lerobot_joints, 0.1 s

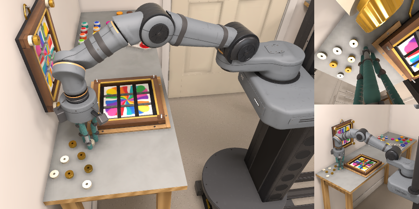R joints 4 -16 61 56 -21 74 -8, 697 100 15, 0 0 -100, 0 -100 0, 24. Torso joints 701. Camera 544 667 700, -9 -72 -69, -99 12 0
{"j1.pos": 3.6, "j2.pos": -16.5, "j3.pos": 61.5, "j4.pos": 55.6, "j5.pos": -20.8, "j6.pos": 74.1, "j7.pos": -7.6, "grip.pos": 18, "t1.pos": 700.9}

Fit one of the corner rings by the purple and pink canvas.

{"j1.pos": 3.4, "j2.pos": -16.2, "j3.pos": 60.1, "j4.pos": 55.5, "j5.pos": -21.4, "j6.pos": 76.0, "j7.pos": -8.3, "grip.pos": 11, "t1.pos": 701.0}
